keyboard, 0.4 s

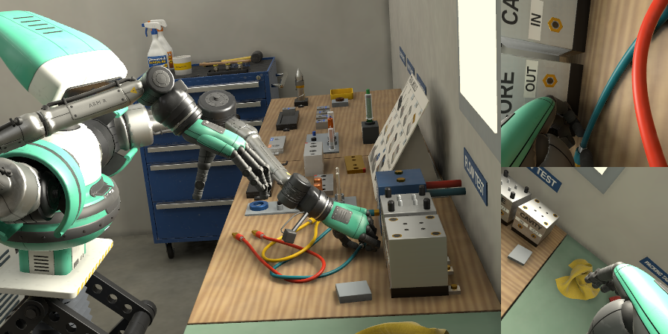R -75 394 1210, 0 100 0, 99 0 -11, 96, tips 15 -12 123, 21 106 124, 4 106 125, -13 107 122, -28 104 102. L 190 687 1584, 36 80 47, -81 2 59, 8, tips 17 -30 106, 18 -64 107, 7 -43 74, -10 -40 66, -21 -39 60. Base. Camera 1537, -3 28 96, 99 10 0

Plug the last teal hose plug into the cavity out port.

L> x6 thumb -1 -4 0 index 0 5 0
